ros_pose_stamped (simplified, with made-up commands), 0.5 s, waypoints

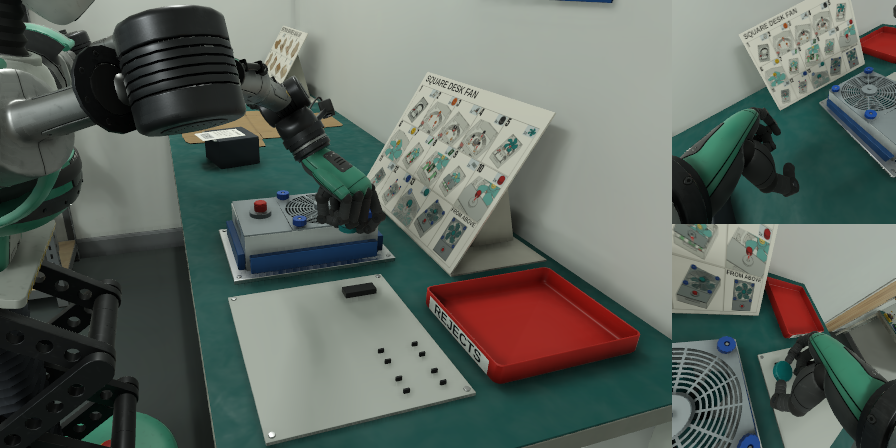R 540 -159 79, 0 1 -100, 71 -71 -1, 15, tips 17 25 106, 17 67 108, 6 44 67, -9 41 60, -21 40 54. L 465 244 170, -3 -30 -95, -100 10 0, 31, tips 16 -15 107, 16 -78 107, 6 -43 74, -10 -40 66, -22 -39 59. Base. Camera 288 -856 433, 29 86 -42, 95 -31 2
right_pose: {position: {x: 0.5400, y: -0.1592, z: 0.0792}, orientation: {x: -0.924, y: -0.382, z: 0.000, w: 0.004}}
right_gripper: {position: 0.0155}
right_thumb: {thumb_x: 0.0173, thumb_y: 0.0250, thumb_z: 0.1063}
right_index: {index_x: 0.0172, index_y: 0.0672, index_z: 0.1077}
right_middle: {middle_x: 0.0060, middle_y: 0.0436, middle_z: 0.0672}
right_ring: {ring_x: -0.0095, ring_y: 0.0409, ring_z: 0.0597}
right_little: {little_x: -0.0212, little_y: 0.0399, little_z: 0.0544}
left_pose: {position: {x: 0.4653, y: 0.2443, z: 0.1698}, orientation: {x: 0.665, y: -0.731, z: 0.102, w: 0.115}}
left_gripper: {position: 0.0305}
left_thumb: {thumb_x: 0.0161, thumb_y: -0.0152, thumb_z: 0.1071}
left_index: {index_x: 0.0159, index_y: -0.0783, index_z: 0.1074}
left_middle: {middle_x: 0.0062, middle_y: -0.0431, middle_z: 0.0738}
left_ring: {ring_x: -0.0099, ring_y: -0.0400, ring_z: 0.0660}
left_little: {little_x: -0.0217, little_y: -0.0389, little_z: 0.0595}
base: {forward: 0.0000, left: 0.0000, turn_left: 0.000}

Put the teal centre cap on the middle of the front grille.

right_pose: {position: {x: 0.5394, y: -0.0395, z: 0.0933}, orientation: {x: -0.813, y: -0.582, z: -0.001, w: 0.004}}
right_gripper: {position: 0.0125}
right_thumb: {thumb_x: 0.0168, thumb_y: 0.0268, thumb_z: 0.1055}
right_index: {index_x: 0.0175, index_y: 0.0638, index_z: 0.1065}
right_middle: {middle_x: 0.0060, middle_y: 0.0437, middle_z: 0.0671}
right_ring: {ring_x: -0.0096, ring_y: 0.0412, ring_z: 0.0596}
right_little: {little_x: -0.0212, little_y: 0.0409, little_z: 0.0534}
left_pose: {position: {x: 0.4654, y: 0.2441, z: 0.1702}, orientation: {x: 0.665, y: -0.731, z: 0.103, w: 0.115}}
left_gripper: {position: 0.0304}
left_thumb: {thumb_x: 0.0154, thumb_y: -0.0151, thumb_z: 0.1074}
left_index: {index_x: 0.0160, index_y: -0.0786, index_z: 0.1077}
left_middle: {middle_x: 0.0062, middle_y: -0.0433, middle_z: 0.0736}
left_ring: {ring_x: -0.0099, ring_y: -0.0400, ring_z: 0.0661}
left_little: {little_x: -0.0215, little_y: -0.0389, little_z: 0.0595}
base: {forward: 0.0001, left: 0.0001, turn_left: 0.000}
